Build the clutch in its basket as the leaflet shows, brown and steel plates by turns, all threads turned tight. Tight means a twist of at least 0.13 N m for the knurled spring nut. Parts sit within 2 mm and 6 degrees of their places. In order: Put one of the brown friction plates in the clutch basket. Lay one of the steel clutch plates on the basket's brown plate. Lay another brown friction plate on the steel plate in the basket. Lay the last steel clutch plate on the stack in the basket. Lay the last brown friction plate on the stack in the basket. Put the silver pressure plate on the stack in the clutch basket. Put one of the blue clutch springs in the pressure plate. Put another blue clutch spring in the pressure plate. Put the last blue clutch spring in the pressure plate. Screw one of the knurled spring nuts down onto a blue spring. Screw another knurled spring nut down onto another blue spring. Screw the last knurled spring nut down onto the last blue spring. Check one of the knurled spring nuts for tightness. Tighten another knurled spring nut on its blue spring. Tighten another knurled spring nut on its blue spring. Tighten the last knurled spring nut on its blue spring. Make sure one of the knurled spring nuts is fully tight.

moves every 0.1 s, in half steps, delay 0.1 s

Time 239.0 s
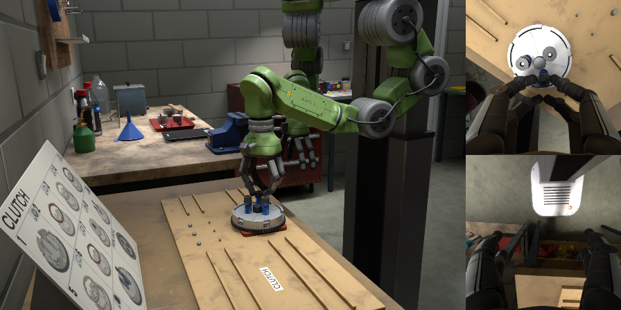C514 R550590574500600500537500407126t518426647i518574647m482574647r482426647e575551643 L516581486500600500417500556020t519518647i518481646m482491644r482509644e586543504

Lt500501500m500492502r500508502
Li500501500
Lm500497501r500503501
hold
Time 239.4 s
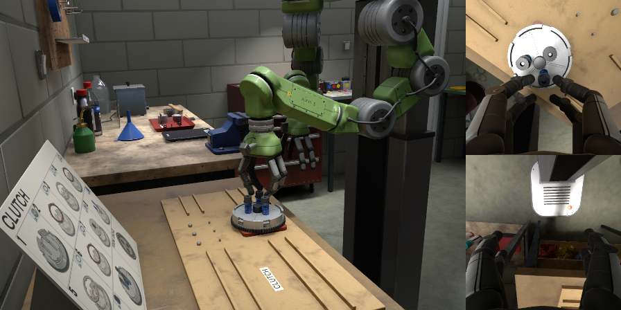C514 R550590574500600500537500407126t518426647i518574647m482574647r482426647e575551643 L516581486500600500417500556027t519521646i518479646m482480646r482520646e586543504

hold
L495498504500462500500
L489498505498422501500
L486498505498404501500e493484500
L487498502500410500500t500498500i500502500m500503500r500497500e492488499
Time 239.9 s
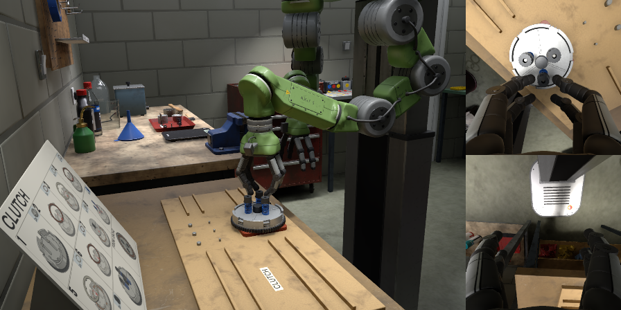C514 R550590574500600500537500407126t518426647i518574647m482574647r482426647e575551643 L514581486500600500406500533026t519521646i518479646m482479647r482521646e586541504

L491498502501442502500t500496500i500504500m500505500r500495500
hold
Lt500496500i500504500m500505500r500495500
L502500499t500496500i500504500m500505500r500495500
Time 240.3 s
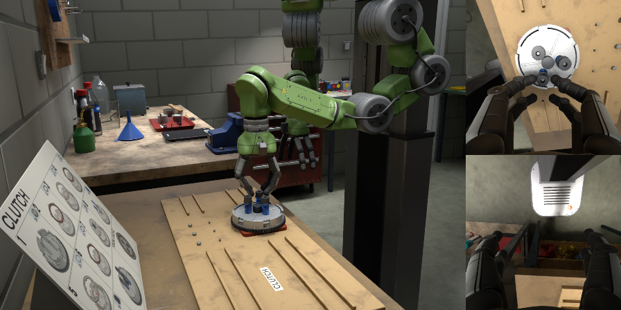C514 R550590574500600500537500407126t518426647i518574647m482574647r482426647e575550643 L512581487500600500400500491020t519518646i518482646m482483647r482517647e585539504

L502500499500502500500t500496500i500499500m500505500r500495500
Lt500498500i500499500m500505500r500495500
L500502500500502500500t500496499i500508498m500506498r500494498
L503502500500504500500t500487494i500521491m500517491r500483491
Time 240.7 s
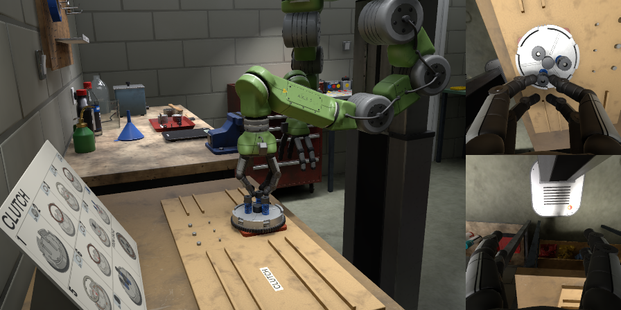C514 R550590574500600500537500407126t518426647i518574647m482574647r482426647e575550643 L512581487500600500400500492017t519515647i518482647m482488647r482512647e585539504

L504500499500510500500t500480490i500532484m500527484r500473484
L504500499500518500500t500478488i500533482m500525484r500475484
L504500499500522500500t499477488m500525485r500475485
L504498499500526500500
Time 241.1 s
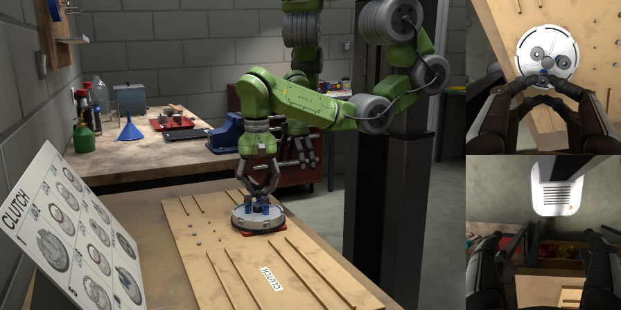C514 R550590574500600500537500407126t518426647i518574647m482574647r482426647e575550643 L513582487500600500400500499013t519513646i518485646m482495643r482505643e585540504

L504498499500528500500
L504498499500528500500i500533483
L506500501500528500500
L507500502500528500500
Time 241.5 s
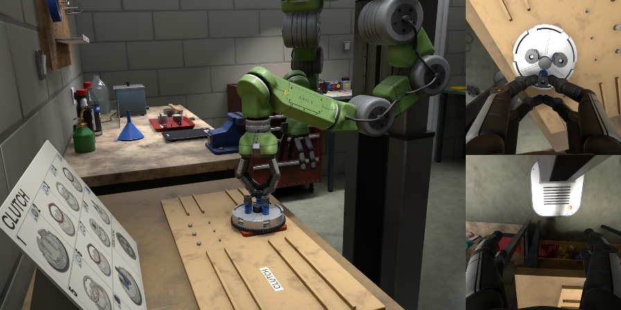C514 R550590574500600500537500407126t518426647i518574647m482574647r482426647e575550643 L514582486500600500401500517012t519513646i518485646m482495643r482505643e585541504

L507498502500528500500
L507498502500528500500
L507500502500530500500
L507498502500530500500
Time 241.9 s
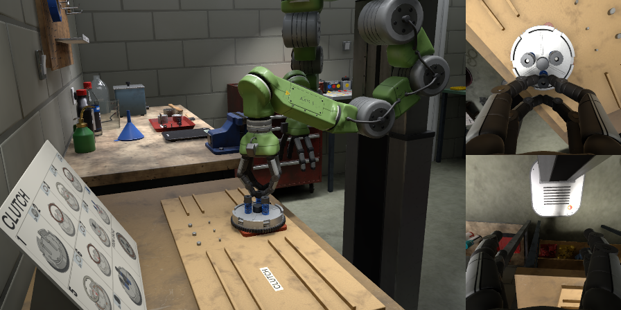C514 R550590574500600500537500407126t518426647i518574647m482574647r482426647e575550643 L514582486500600500407500536011t519513646i518486646m482495643r482505643e586542504

L507498502500528500500
L508500504500526500500
L508500507502518499500
L506498508i500529484
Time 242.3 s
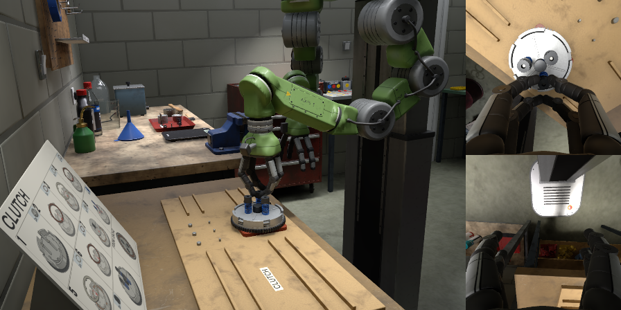C514 R550590573500600500537500407126t518426647i518574647m482574647r482426647e575550643 L515582485500600499416500554009t519513646i518488645m482495643r482505643e586543504

hold
L506500508501500502500
hold
hold
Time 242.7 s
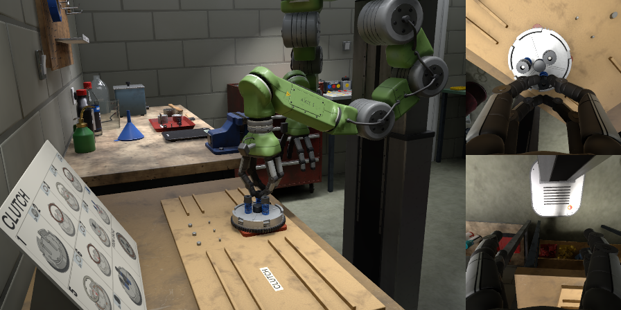C514 R550590573500600500537500407126t518426647i518574647m482574647r482426647e575550643 L515582485500600500417500556008t519512645i518488645m482495643r482505643e586543504

hold
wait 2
L502498503500500500500
hold
hold
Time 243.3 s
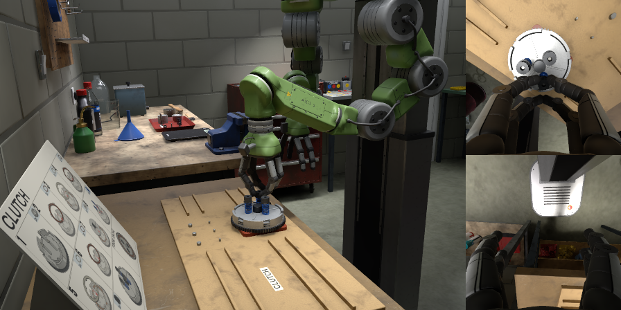C514 R550590574500600500537500407126t518426647i518574647m482574647r482426647e575550643 L515581484500600500418500557007t519512645i518488645m482495643r482505643e586543504

hold
Lt499483491i500523488m500520489r500480489
Lt500493497i500509496m500508496r500492496
Lt500501500i500499500m500499500r500501500
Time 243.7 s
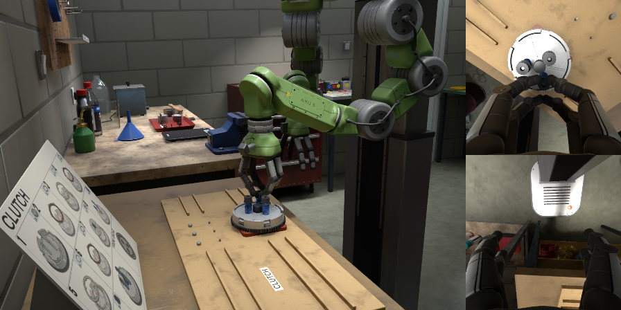C514 R550590574500600500537500407126t518426647i518574647m482574647r482426647e575550643 L515582485500600500418500557008t519512645i518488645m482495643r482505643e586543504

Lt500501500i500499500m500498500r500502500
Lt500501500i500499500m500497500r500503500
Lt500501500i500499500r500503500
Lt499504500i500496500m500494501r500506501
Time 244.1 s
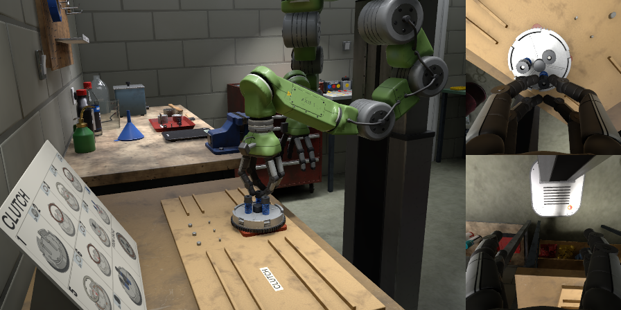C514 R550590574500600500537500407126t518426647i518574647m482574647r482426647e575550643 L515581485499600500418500557014t519515646i518485646m482492644r482508644e586543504

Lt499507500i500493500m500490502r500510502
Lt499508500i500493500m500490502r500510502
Lt500503501i500496501m500492502r500508502
hold
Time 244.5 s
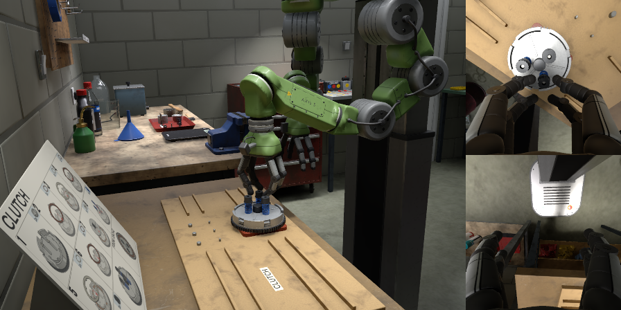C514 R550590574500600500537500407126t518426647i518574647m482574647r482426647e575550643 L515581485500600500418500557027t518523646i518479646m482483645r482517645e586543504

Lt500498500r500503501
hold
Lm500499500
hold
L502498499t500502500i500499500m500498500r500502500
L501482502500496500500
L502466506500486500500
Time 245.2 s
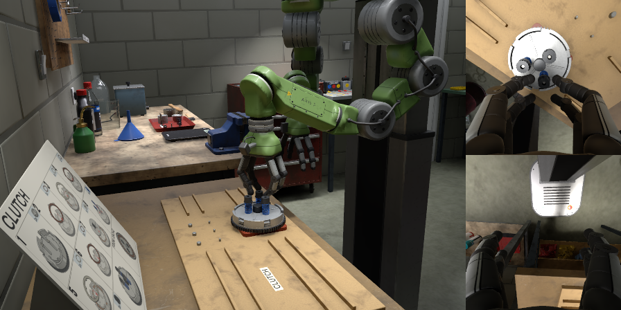C514 R550590574500600500537500407126t518426647i518574647m482574647r482426647e575550643 L515581485500600500417500556027t519522646i518478647m482479646r482521647e586543504

L495466506500458500500
L487476502500428500500
L480484497500410500500e481478494
L478488491500406500500e475486493
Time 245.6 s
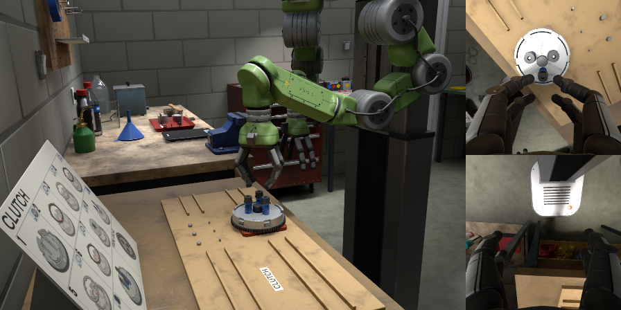C514 R550590574500600500537500407126t518426647i518574647m482574647r482426647e575550643 L513575486500600500403500523029t519523646i518478647m482478646r482523647e585537504

L476492488500404500500e475492493
L477494485500402500500e474494492
L478496484500402500500e477496492
L480496483500404500500e478496491
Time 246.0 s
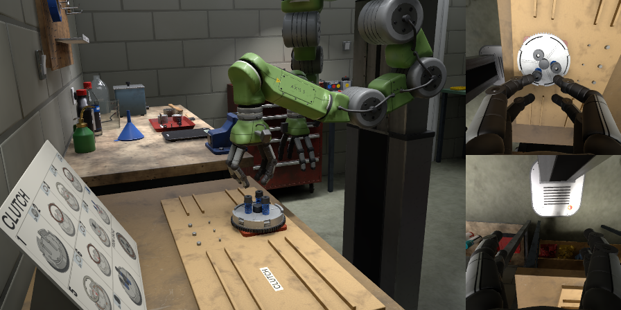C514 R550590574500600500537500407126t518426647i518574647m482574647r482426647e575550643 L508574483500600500410500456029t519523646i518478647m482478646r482523647e580535502

L481498481500404500500e481494491
L485500479500404500500e483494490
L486500478500404500500e486494491
L488502477498404501500e486498491
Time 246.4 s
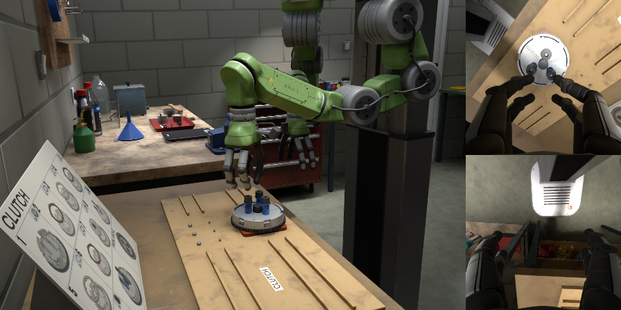C514 R550590574500600500537500407126t518426647i518574647m482574647r482426647e575550643 L504573479500600500458500409029t519523646i518478647m482478646r482523647e575534500

L489504475498404501500
L495508476500404500500e491500492
L497512480501408502500e495504494
L503516483500416500500
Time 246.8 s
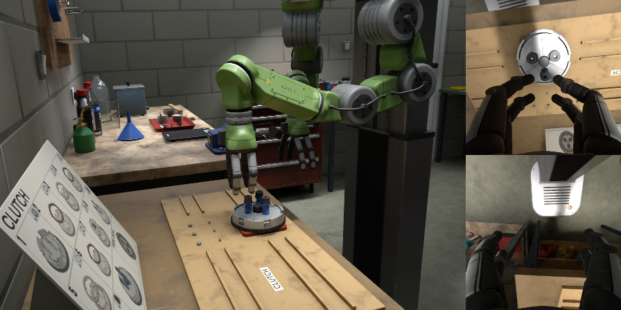C514 R550590574500600500537500407126t518426647i518574647m482574647r482426647e575550643 L502575475500600500525500403029t519523646i518478647m482478646r482523647e572533499

L503514488498438501500
L504508495498464501500
L502504499500486500500
L503500500500496500500
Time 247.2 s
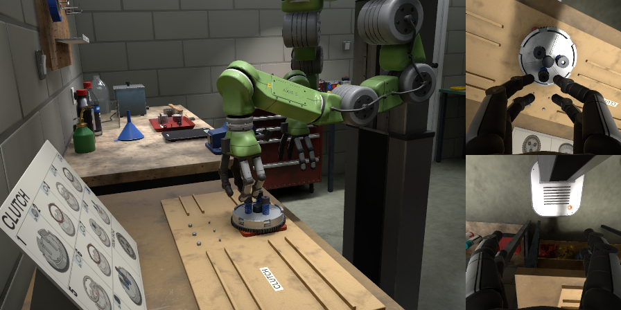C514 R550590574500600500537500407126t518426647i518574647m482574647r482426647e575550643 L503577472500600500559500420029t519523646i518478647m482478646r482523647e573533498

hold
hold
L502506499
L502514499
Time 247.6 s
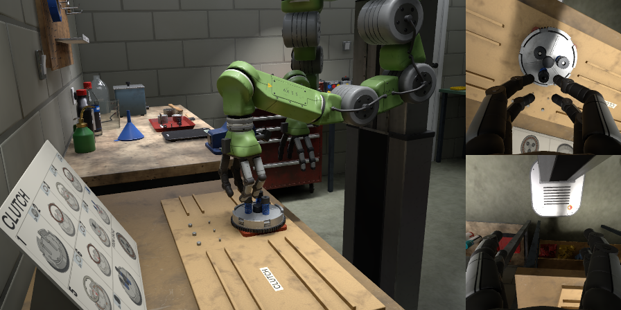C514 R550590574500600500537500407126t518426647i518574647m482574647r482426647e575550643 L503578472500600500560500420029t519523646i518478647m482478646r482523647e573533498

L502518499
L502516499t500498500i500504500m500502500r500497500
Lt500495500i500506500m500505500r500495500
L501502502500502500500r500495500
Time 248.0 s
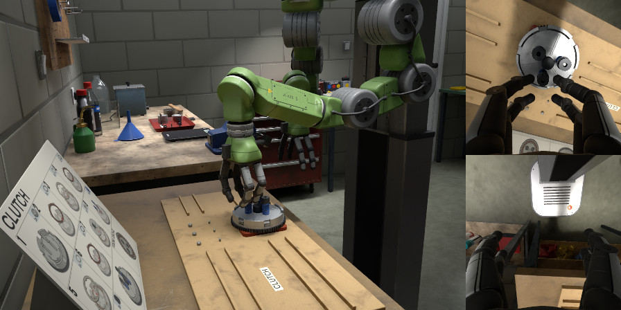C514 R550590574500600500537500407126t518426647i518574647m482574647r482426647e575550643 L503581472500600500560500420027t519522646i518479647m482479646r482521647e573535498

L501500502t500495500i500506500m500505500r500495500
L501502502500502500500t500495500i500506500m500505500r500495500
Lt500495500i500501499m500505500r500495500
L502500499500502500500t500501500m500505500r500495500
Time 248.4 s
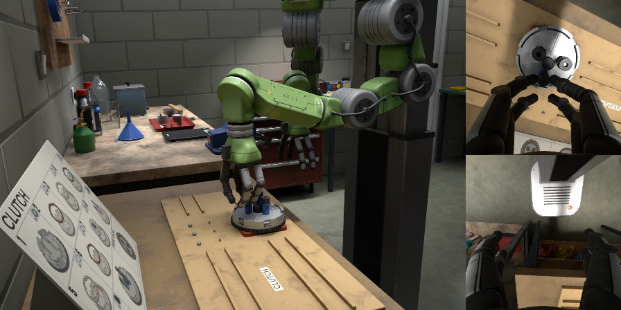C514 R550590574500600500537500407126t518426647i518574647m482574647r482426647e575550643 L503581472500600500559500419016t519516647i518484648m482484647r482516647e573535498

L502500499t500501500i500500499m500505500r500495500
L501500502500504500500t500495498i500508498m500505498r500495498
L501500502500510500500t500485495i500521492m500516492r500483492
L500500503500518500500t500477489i500532484m500526484r500474484
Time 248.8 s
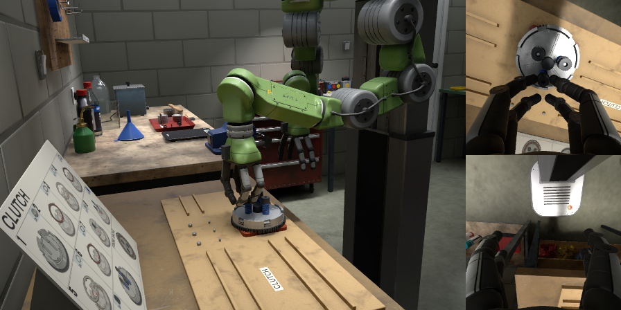C514 R550590574500600500537500407126t518426647i518574647m482574647r482426647e575550643 L503581472500600500557500418015t519516647i518484647m482490646r482510646e573535498

L500500503501522502500t500476488i500534481m500526484r500474484
L500498503501526502500t500476488i500534481
L500498503500528500500
L498500504500528500500
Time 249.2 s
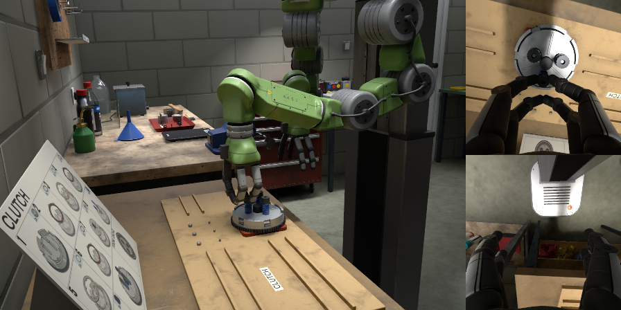C514 R550590574500600500537500407126t518426647i518574647m482574647r482426647e575550643 L502582473500600500543501410012t519514646i518485646m482495643r482505643e573536498

L501500504500528500500
L501498504500528500500
L501498504500528500500
L501498504500528500500
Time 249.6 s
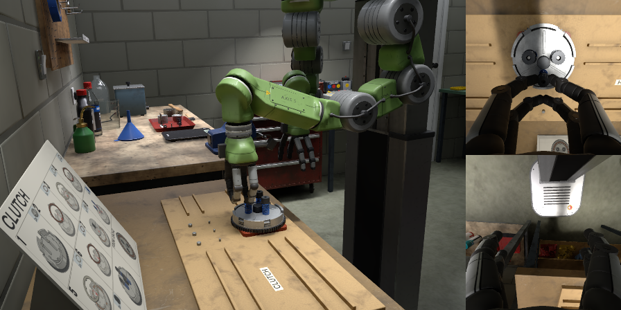C514 R550590574500600500537500407126t518426647i518574647m482574647r482426647e575550643 L502582474500600500524500403012t520514646i518485646m482495643r482505643e573537498

L501498504500528500500
L502498506500528500500
L502498506500528500500
L502500506500528500500
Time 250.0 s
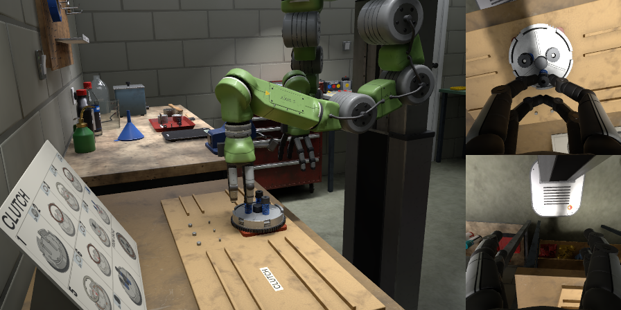C514 R550590574500600500537500407126t518426647i518574647m482574647r482426647e575550643 L502582475500600500505500400012t520514646i518485646m482495643r482505643e572537498

L501498504501518502500
L498498501
hold
Lt499477488i501532482
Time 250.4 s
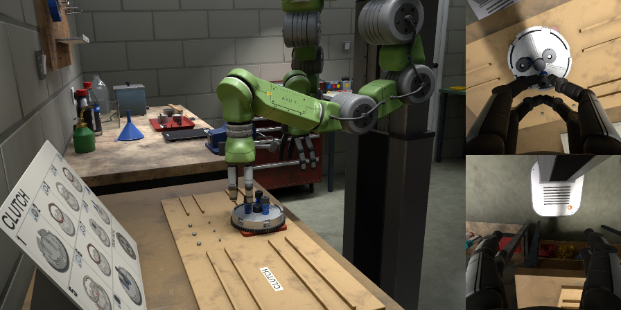C514 R550590574500600500537500407126t518426647i518574647m482574647r482426647e575550643 L502582475500600501494501400011t520513646i518486646m482495643r482505643e573538499

Li501532482
Li501532482
Li501532482
L500500500500500500500i502532482
Li502532482
Li502532482
Lt499477488i502532482
Lt499480490i502528485m500520488r500479488
Lt500491497i501513495m500509496r500491496
Lt500501500i500500501m500499500r500501500
Lt500501500i500499500m500498500r500502500
Lt500502500i500499500m500497500r500503500
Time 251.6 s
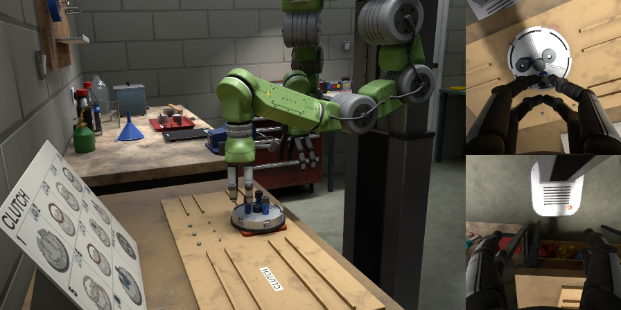C514 R550590574500600500537500407126t518426647i518574647m482574647r482426647e575550643 L502582475500600500494500400014t519515647i518485647m482493643r482506644e573538499

Lt500502499i500498499
Lt500504499i500496499m500495500r500505500
Lt499506500i500494500m500490502r500510502
Lt499504500i500495500m500489502r500511502
Li500498500m500492502r500508502
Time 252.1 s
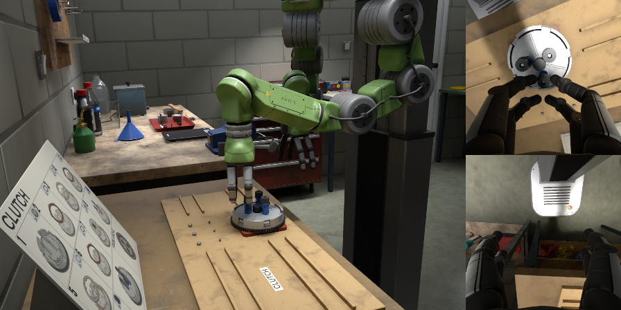C514 R550590574500600500537500407126t518426647i518574647m482574647r482426647e575550643 L502582475500600501494501400022t519519646i518481646m482488644r482512644e573538499

Lm500495501r500505501
Lm500497501r500503501
Lt500500501m500498501
hold
hold
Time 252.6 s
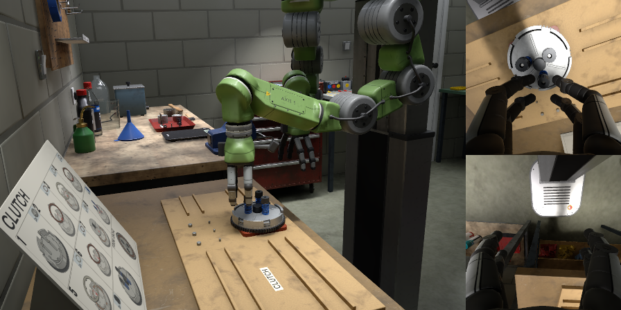C514 R550590574500600500537500407126t518426647i518574647m482574647r482426647e575550643 L502582475500600501494501400027t518521646i518479646m482479646r482521646e573538499

L500496493498460501500
L499494488498422501500
L502494486500404500500
L505496486500408500500t500496499i500502500m500502500r500498500
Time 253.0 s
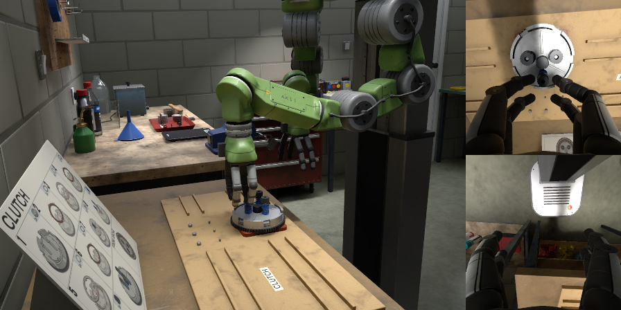C514 R550590574500600500537500407126t518426647i518574647m482574647r482426647e575550643 L502581474500600500528500404026t518521647i518479646m482479646r482521646e573537498

L506500491500442500500t500494499i500504500m500504500r500496500
L503502498500478500500m500504500
Lt500496500i500504500m500504500r500496500
Lt500496500i500504500m500504500r500496500
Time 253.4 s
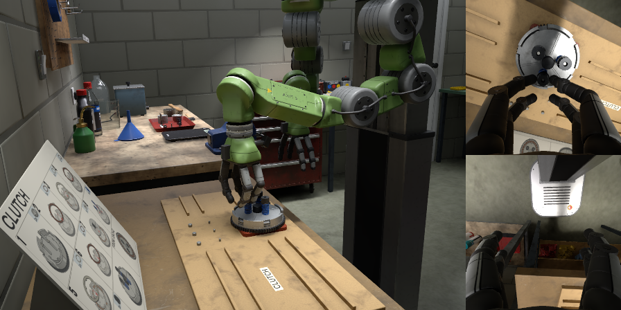C514 R550590574500600500537500407126t518426647i518574647m482574647r482426647e575550643 L502581472500600500559500420018t518516646i518482646m482482646r482518646e573534498

L501500502500502500500t500501500i500504500m500504500r500496500
Li500499500m500504500r500496500
L500500500500502500500m500504500r500496500
L502500499500504500500m500504500r500496500
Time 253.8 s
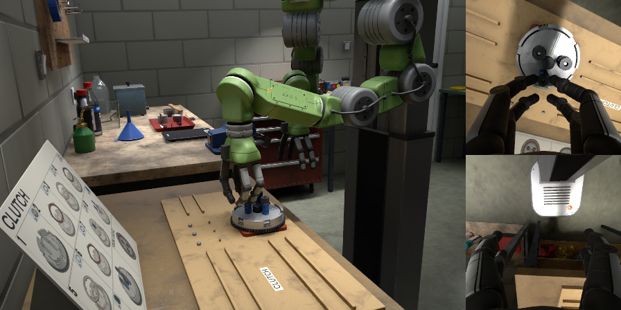C514 R550590574500600500537500407126t518426647i518574647m482574647r482426647e575550643 L502581472500600500559500419018t518517646i518483647m482486646r482513646e573534498

L501500502500510500500t500496499i500508498m500506498r500494498
L500500503500518500500t500487495i500521492m500517492r500483492
L500498503500524500500t500479490i500532484m500527484r500473484
L500498503500526500500t500477489i500532483m500526484r500474484
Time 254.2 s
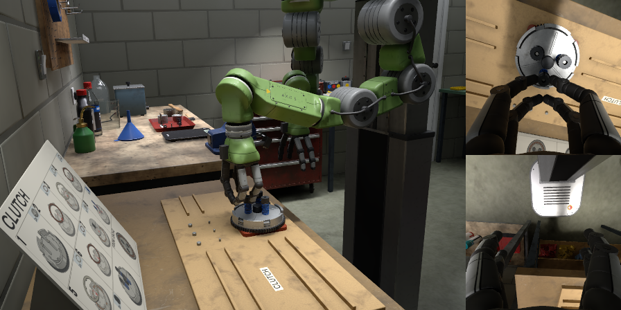C514 R550590574500600500537500407126t518426647i518574647m482574647r482426647e575550643 L502581473500600500551500414014t518515646i518485646m482494644r482506644e573534498

L500498503500528500500i500532483
L500498503501528502500i500532482
L500498503501528502500
L498498504500528500500
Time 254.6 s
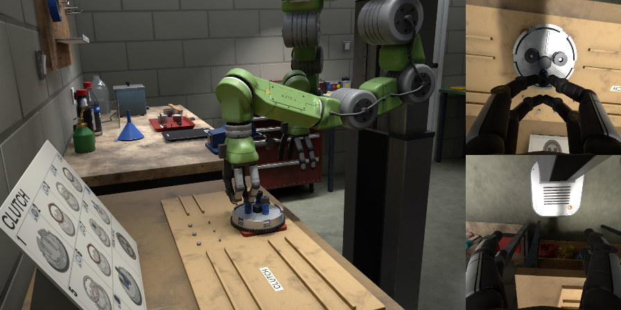C514 R550590574500600500537500407126t518426647i518574647m482574647r482426647e575550643 L502581473500600500534500406012t519514646i518485646m482495643r482505643e573535498

L498498504498528501500
L498498504498528501500
L498498504500528500500
L501498504500528500500
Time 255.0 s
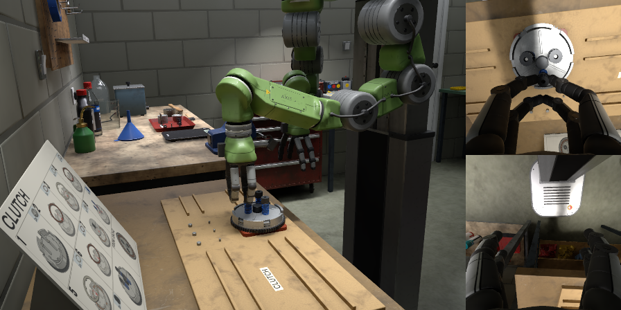C514 R550590574500600500537500407126t518426647i518574647m482574647r482426647e575550643 L502581474500600500515500401012t519514646i518485646m482495643r482505643e573536499

L501498504500530500500
L501498504500528500500
L501498502500518500500
hold
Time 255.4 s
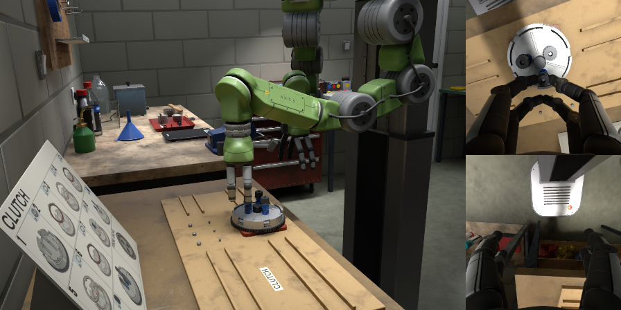C514 R550590574500600500537500407126t518426647i518574647m482574647r482426647e575550643 L501581475500600500495500400012t519514646i518485646m482495643r482505643e572537499

hold
hold
Lt499484493i501525488m500519490r500481490
Lt500494498i500509497m500507497r500493497
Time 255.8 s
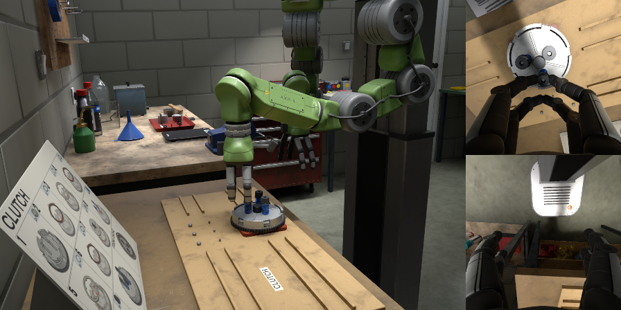C514 R550590574500600500537500407126t518426647i518574647m482574647r482426647e575550643 L501581475500600500494500400012t519514646i518485646m482495643r482505643e572537499

Lt500501500i500499500m500499500r500501500
Lt500501500i500499500m500499500r500501500
Lt500502500i500499500m500499500r500501500
Lt500502500i500499500m500498500r500502500
Lt500505499i500496499m500493500r500507500
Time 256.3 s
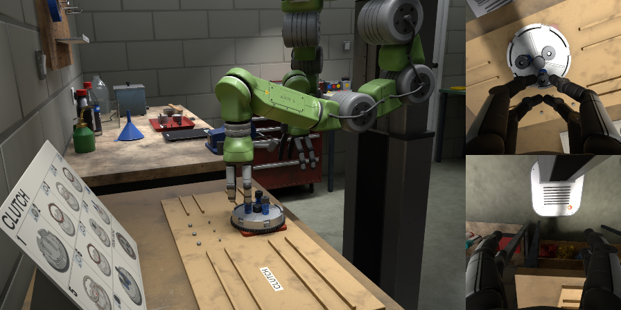C514 R550590574500600500537500407126t518426647i518574647m482574647r482426647e575550643 L501581475500600500494500400018t519516646i518482647m482492644r482507644e572537499

Lt499505500i500495499m500490501r500511501
Lt499503501i500496500m500490502r500511502
L501500502i500499501m500492502r500508502
hold
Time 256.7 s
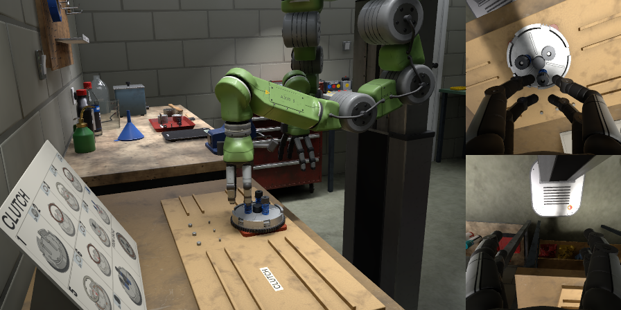C514 R550590574500600500537500407126t518426647i518574647m482574647r482426647e575550643 L501581475500600500494500400027t519521646i518478646m482483645r482517645e572537499

Lm500497501r500503501
hold
hold
L502480499500496500500t500502500i500499500m500498500r500502500
L503462498500486500500
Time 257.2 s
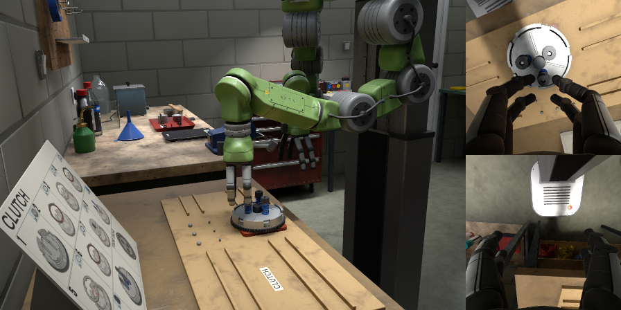C514 R550590574500600500537500407126t518426647i518574647m482574647r482426647e575550643 L501581475500600500494500400026t518521647i518479647m482479647r482521647e572537499

L507460492500456500500e498476497
L511470487500426500500e502484496
L515480484500410500500e505490496
L518486484501406502500e510496497
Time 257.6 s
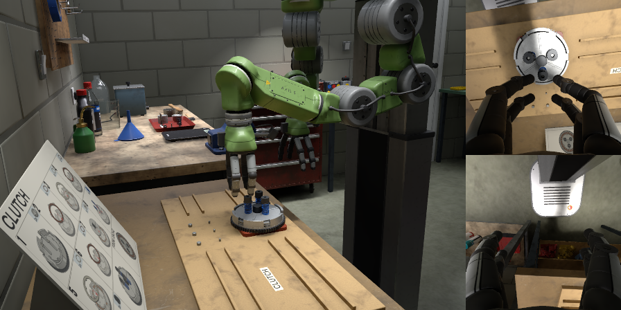C514 R550590574500600500537500407126t518426647i518574647m482574647r482426647e575550643 L502574474500600499523499403029t519523647i518478647m482478647r482522647e572533498

L523490483500404500500e513500498
L525494487502404499500e514504499
L529498489502404499500e517506503
L530498490500404500500e520506503
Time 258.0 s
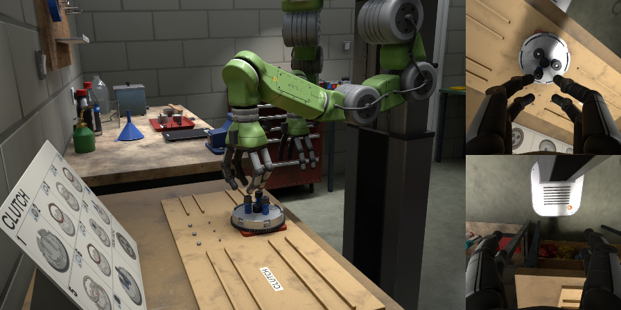C514 R550590574500600500537500407126t518426647i518574647m482574647r482426647e575550643 L506572470500600500579500438029t519523647i518478647m482478647r482523647e575533498

L531498492500404500500e522504506
L531500495500404500500e522502506
L530504498500406500500e523504508
L528506502500406500500e522506509
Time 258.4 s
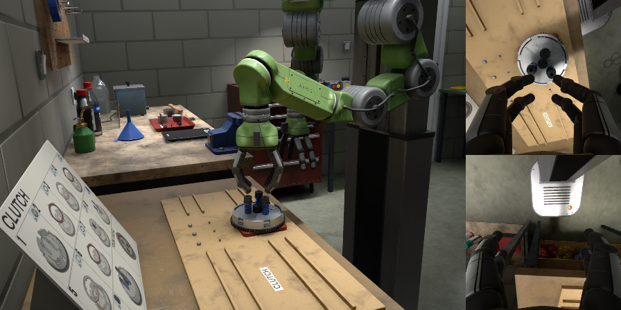C514 R550590574500600500537500407126t518426647i518574647m482574647r482426647e575550643 L512572469500600500600500502029t519523647i518478647m482478647r482523647e579534499

L527508503502404499500e522510509
L526510505502404499500e522508509
L523516508500408500500e522508509
L518518507500416500500e520508510
